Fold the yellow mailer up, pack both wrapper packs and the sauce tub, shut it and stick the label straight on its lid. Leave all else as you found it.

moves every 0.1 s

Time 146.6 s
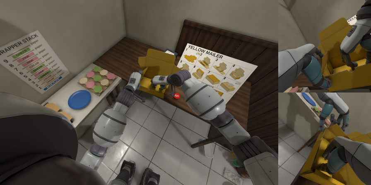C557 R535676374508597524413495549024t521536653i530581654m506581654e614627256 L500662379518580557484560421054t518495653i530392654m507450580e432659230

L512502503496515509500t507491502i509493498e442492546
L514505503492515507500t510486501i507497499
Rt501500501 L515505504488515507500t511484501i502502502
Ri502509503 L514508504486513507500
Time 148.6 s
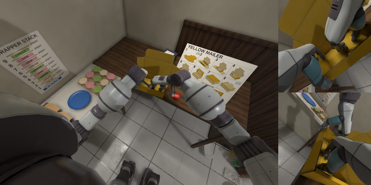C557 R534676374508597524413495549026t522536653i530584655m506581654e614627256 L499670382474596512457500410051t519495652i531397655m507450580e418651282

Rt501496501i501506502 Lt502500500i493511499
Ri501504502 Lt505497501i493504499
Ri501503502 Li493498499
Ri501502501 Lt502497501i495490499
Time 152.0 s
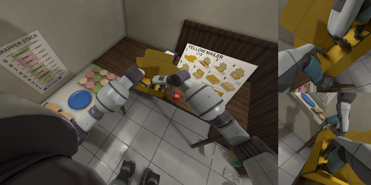C557 R534676374507597524413494549024t522537653i530582655m506581654e614627256 L494671382474596511460500408053t524491654i546386655m507450580e416651280

L506504500497498492500
Rt501498501 L507506499497498493500
R504515500t501495502i500499500 L507509499498498495500
R504512500t501494502i500502501 L504510501499499498500
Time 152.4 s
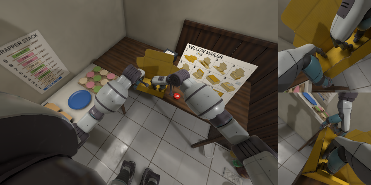C557 R535677373510597522413498550015t521540652i530570652m506581654e614627256 L497672381484598507462500407052t524491654i542387655m508450580e418652278

R504510500t501493503i500504502 L503513500i501501501m500501501
R504508500t502491503i500506502 L503515500i502502501
R504507500t502490503i500508503 L504516499498500501500i503502501m500500503
Rt502489502i500509502 L505517498498500502500i502503500m500498503
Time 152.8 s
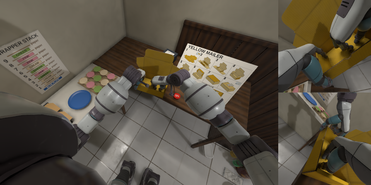C557 R535676373511597522413498549017t521540653i530573653m506581654e615627257 L498672382484598509463503407051t524491654i544389656m508452579e418652277

Rt502489502i500509502 L506518497i502502500m499497504
Rt502490501i500510502 Li502503500m498495505
Rt502490501i500509502 L504517498496501502500i502502500
Ri500509502 Li502503500m498496505
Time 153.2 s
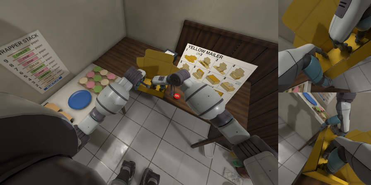C557 R535676374511597522413498549024t521534654i529577653m506581654e615627257 L499672382484598511463504407051t524491654i547392656m507449580e419653276

Ri500510502 Li502503500
Rt502494501i501510503 Li502503501m499500504
Rt501496501i501510503 Li502503501m500502502
Li502503500m501504500
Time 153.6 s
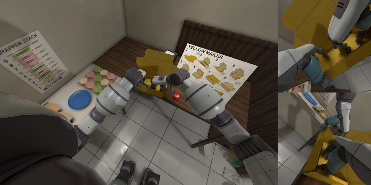C557 R535676373511597522413499549029t522531654i530579654m506581654e614627257 L499672381484598511463505407049t524491654i550395657m507449582e419653276

Rt500499500i501510502 Li502503500m502504498
Lm502502495
Rt500500499 Lm501500494
Rt499501499i500510502 Lt499500500m500498494
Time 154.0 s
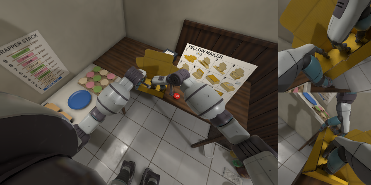C557 R535676373511597522413499550028t523532654i530579654m506581654e614627257 L499673382483598511463503407047t524492654i552397657m509452580e419652277

Rt499501499i500511502 L499515498t496499499m498497495
R503512501 L498511498t494498499m497496498
R503514502t499499500 L498506499497500501500t496499499m496496501
R503515502 L498500501498500502500t499500500m498497506
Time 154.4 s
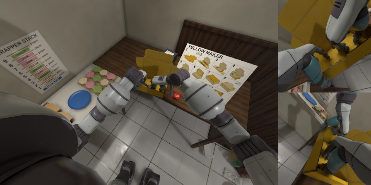C557 R535676373511597522413499550025t522534653i530579654m506581654e614627257 L499673380482598509462502408047t519490653i552397657m506448576e419652277

R500502502500500500500t499499500i501512503 L501502503500500500500i501501500m500500509
Rt499500500i501513503 Li501502500m503501508
Li502503500m504503505
Rt500501500i500502500 Li502503500m504505500
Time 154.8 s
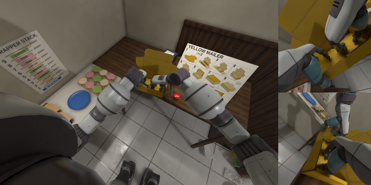C557 R535675373511597522413499550030t521534653i530589656m506581654e614626256 L499673380482598510462502408046t519491653i553399657m508449586e419652276

Ri500499500 Lm504505495
Ri500497500 Li501503500m502502492
Ri500496499 Li501503500m498500490
R501505498i500494499 L499504499499500500500i501503500m496498492
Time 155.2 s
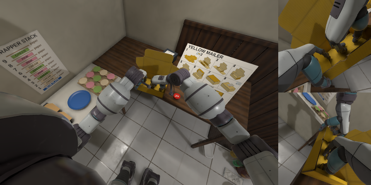C557 R535675373511597522413498550029t521535653i530588656m506581654e614627256 L500673381482598510462502408043t519491653i556402657m510452578e419652276

R501509498499499501500i500494499 L499504498498499500500m496497498
R501512497i500494499 L498505497497499500500i500502500m498498503
R502515497i500495499 L498505496m500499507
R503517496i500495499 L498504497i499502500m501500509
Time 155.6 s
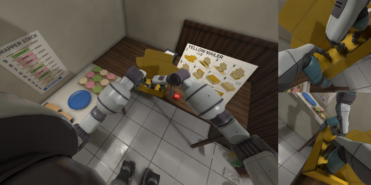C557 R535676374510597523413497549027t521535653i529583655m506581654e614627256 L499673380482598507463500407044t519491653i557403657m507450578e420652277

L499500499500500502500m502500510
R504517496t501500500i501495499 L498497502500500503500m502498509
Ri502494499 L496497504501500505500m501498504
L495499504501499505500m500498496
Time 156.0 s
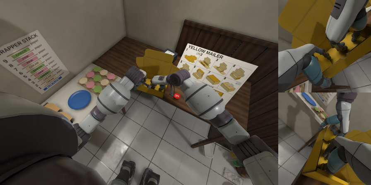C557 R534676373509597523413496549025t521536653i529582655m506581654e614627256 L498672380478597508462500407044t519491653i556404656m509449588e420652278

Ri502494499 L494501504502499505500m498500490
Rt501499500 L494502504501500504500m497500490
Ri502493499 Lm497500491
Rt502499500 L498502502m497501493
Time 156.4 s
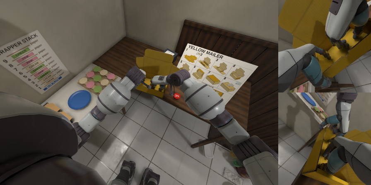C557 R534676374509597523413496550025t521536653i529582655m506581654e614627256 L496672381474596510462500407044t519491653i556404656m506448577e419651279

Lm500503497
Rt501498500i502493499 Lm503504503
Rt501498501 Lm504501508
Ri502492499 Lm504500510
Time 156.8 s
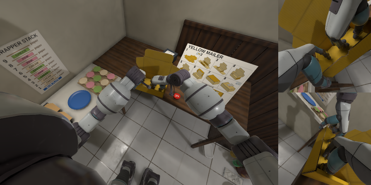C557 R534676374509597523413496550025t522536653i529582655m506581654e614627256 L496672381474596510462499407042t519491653i556404656m508452577e419651279

R505517496 L499501502m503499510
R504518496i502492499 L497500503m501497508
Ri502492499 L495500504m498496503
Rt501497500 L495499504m496496497
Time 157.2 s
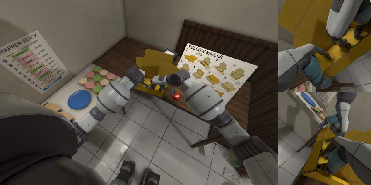C557 R534676374508597523413495550024t521536653i530580655m506581654e614627256 L495672381474596510462499407044t519491653i556404656m510449587e418651279

L497500503m497499493
L499500502m499502494
Ri501495499
hold
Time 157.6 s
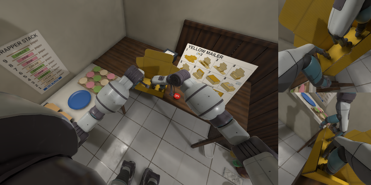C557 R534676374508597523413495549025t521535653i531578654m506581654e614627256 L494671381474596510462499407044t519491653i556404656m507449580e417651279

Ri500496499
Ri500497499 L502501501500499499500
L506500500499499497500
Rt502499501 L509500499498500494500
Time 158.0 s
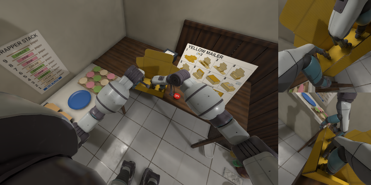C557 R534676373509597523413496549025t521535653i530579654m506581654e614627256 L495671381476597509463500407043t519491653i556405656m507450580e418651278

Ri500497500 L511501499498500493500
L510504499498500494500
R505515497i501497500 L508506500499500496500
R505512497t503497500i501497500 L505508501499500498500
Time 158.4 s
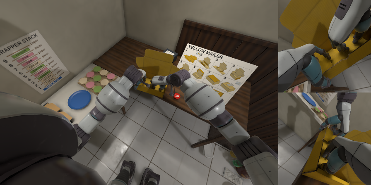C557 R534676373508597523413496549024t520536653i530580654m506581654e614627256 L499672380484598507463501407043t519491653i556405656m507450580e419652277

R505510498 L503510501
R504508498t503497500 L502511500m501500500
L502513499m501500501
Rt501497501 L502513499m501500502
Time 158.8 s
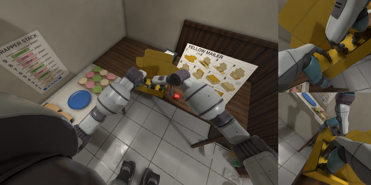C557 R534676373509597522413497549024t523536653i530581655m506581654e614627256 L500674380484598508462502407043t519491653i556405657m508450579e420653276

L501511500499499501500m501500503
Rt500497500 L500510500499499502500m500499503
Rt499498500 Lm500498503
Lm499498502
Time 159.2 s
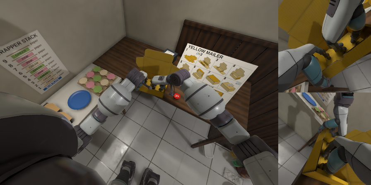C557 R534676373509597522413497549025t523535653i530581655m506581654e614627256 L501675380482598509463501407043t519491653i556405657m508450582e421653275

L498505501m498498500
Rt499498500 Lm498498499
Rt499498500 Lm499499497
Ri500497499 Lm500501497
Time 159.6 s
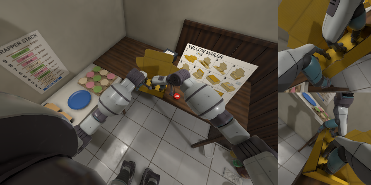C557 R534676373509597522413497549026t522534654i530580655m506581654e614627256 L501676380482598508463501407044t519491653i556405657m506448580e421653275

Lm502503497
R504511498t499499499 L497500501499500500500m504505498
R504513498t499499500 L496495501m505505500
R504514498 L493491502500499501500m504503502
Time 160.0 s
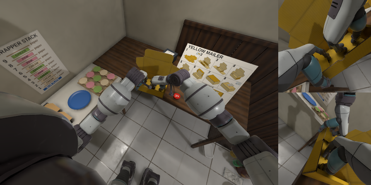C557 R534676373510597522413497549026t521534653i530580654m506581654e614627256 L500674380482598508462501407041t519491653i556404656m510454578e421653276

Rt499499500 L493491503500499502500m501499504
L492493505501499503500m497495504
Ri501498500 L491496505501499504500m496492503
L492500504501500505500m496496500
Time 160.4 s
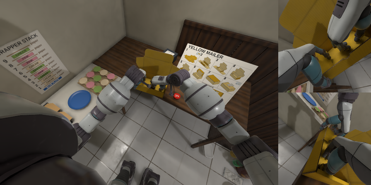C557 R534676373509597522413497549025t521535653i530580654m506581654e614627256 L497671381477597509463500407045t519491653i556404656m508448582e420652278

L493501504502500506500m498500497
Ri501498501 L495502503m499504495
Lm501503498
Rt501500500i501499501 Lm501501500
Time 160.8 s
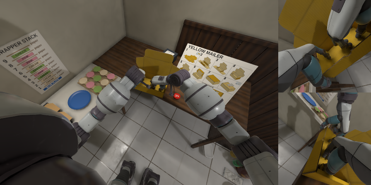C557 R534676373509597523413496549025t521535653i530579655m506581654e614627256 L495671382473596511463500407043t519491653i556404656m507451579e419651279

Rt501500501
L500501502500500501500
R505515498i501500500
R505517498 L498500502
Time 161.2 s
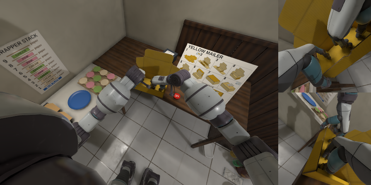C557 R534676373509597523413496549024t521536654i530580655m506581654e614627256 L495671382473596511462500407043t519491653i556404656m507450580e419651279

R504519499i501500500 L496500503
R504519499t501499500 L494500504
L495500504
hold
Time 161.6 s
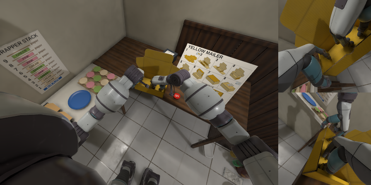C557 R534676373509597523413497549025t521535654i530580654m506581654e614627256 L493671383473596511462500407043t519491653i556404656m507450580e417651279

Ri501500501
hold
hold
Rt501500499i501501501 L505501501499499497500
L509501499498499494500
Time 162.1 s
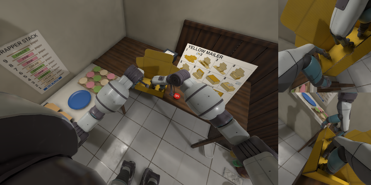C557 R534676373509597523413496549024t521535653i530579654m506581654e614627256 L494671382475596510463500407043t519491653i556404656m507450580e418651279

R505519498 L511502498497500492500
Rt501499500i501503501 L510503498497500492500
R505516498 L508507499
R505513498i502504501 L505510500499500498500
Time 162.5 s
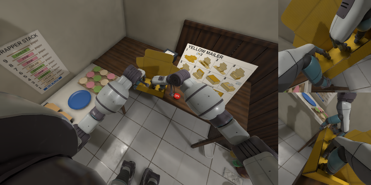C557 R534676373509597523413496549023t522537653i530579654m506581654e614627256 L498672381483598508463501407043t519491653i556405656m507450579e419652277

R505510498 L503511501
R505508498t500497501 L502513500499500500500m500499502
R504507498t500496501i501503501 L502515500m500499504
L503517499m500498505
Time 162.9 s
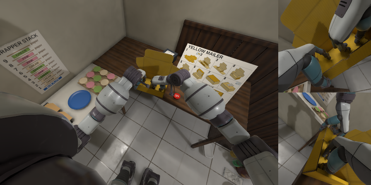C557 R535676373510597522413498550025t522536653i530582655m506581654e614627256 L498673381484598510463503407042t519491653i556405657m508451578e419653276

Rt500496500 L503518499m500497507
R503508500t500496501i501501501 L504519499497500502500
L504519499m499496506
Ri501501501 Lm499496506
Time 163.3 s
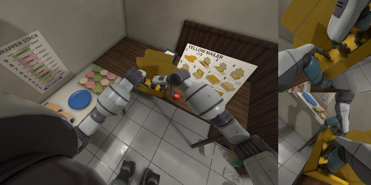C557 R535676373510597522413498549027t521534654i530582655m506581654e615627257 L500673381484598511463505407044t519491653i556405657m508449582e420653275

Rt500498500i501500500 L502518501495501502500m498496505
Lm499499500
Ri500499500 Lm500502495
Rt500499499 L496505502m502504493
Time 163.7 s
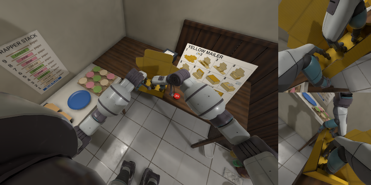C557 R534676372510597522413498549027t522534654i531582655m506581654e614627256 L500676380483598509462502408044t519491653i556406657m506448583e420653275

Lm503504494
Rt500499500 L497504500m505505494
Rt499497500 L497501499499498501500m505504495
L499498497500498502500m503503497
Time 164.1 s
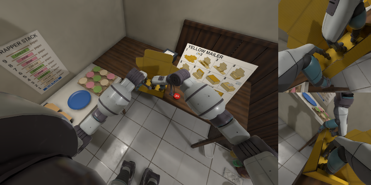C557 R534676372510597522413498549025t522535653i530581655m506581654e614627256 L500675379481598509462501407041t519491653i555405657m511453576e421653275

Ri499499499 L500495497500499502500m499499501e500499503
L502495498500499503500m495495505e501499505
L503494499501499504500
L503494499
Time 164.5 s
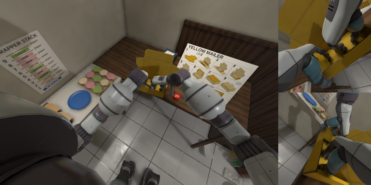C557 R535676372510597522413498549026t521534653i530580654m506581654e614627256 L501672378477597510463500407044t519491653i556404656m507449580e422653277

Rt500500501 Lm500500501
Ri500500501 L499501500500500501500m501501500
hold
hold
